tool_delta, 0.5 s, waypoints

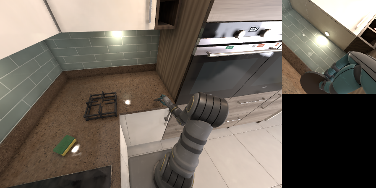R 146 519 500, -38 56 74, -25 -83 50, 2, tips 13 29 104, 17 43 106, 3 44 104. Base. Head -11 43. Camera 618, 0 68 73, 100 0 0

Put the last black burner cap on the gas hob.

R499507496504499500498t503521491i499482491m501495497 B500500500
